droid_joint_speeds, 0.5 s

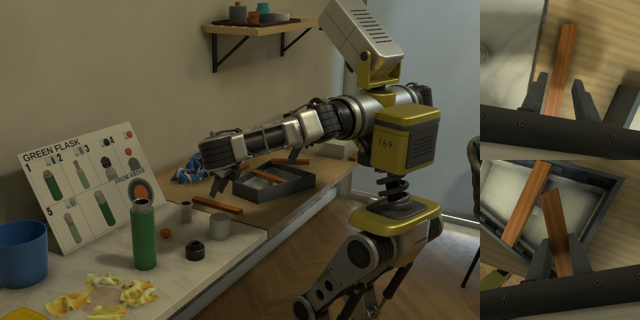R joints 76 32 -87 119 -118 74 41, 397 -14 880, 27 30 -91, 74 -67 0, 25. L joints 57 76 -77 128 -132 74 77, 396 320 839, 38 14 -91, 33 -94 -1, 36. Torso joints 375. Base. Camera -852 1203 1491, 74 -58 -34, -62 -79 0

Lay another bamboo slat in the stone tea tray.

[0.01, -0.62, -0.03, -0.31, -0.24, 0.41, 0.95, 1.00, 0.00, 0.00, 0.00, 0.00, 0.00, 0.00, 0.00, 0.67, 0.001, 0.000, 0.000, 0.000]
